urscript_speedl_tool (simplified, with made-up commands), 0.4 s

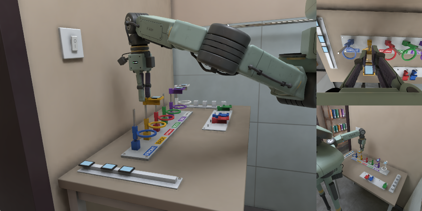R -62 152 821, 0 100 -1, 35 0 94, 13. Base. Camera 324, -1 22 97, 100 5 0

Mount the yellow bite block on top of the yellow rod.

speedl(in_tool([0.000, 0.001, 0.044, 0.00, 0.00, 0.00]), a=5)
rq_move(254)
set_base([0.000, 0.000, 0.000])
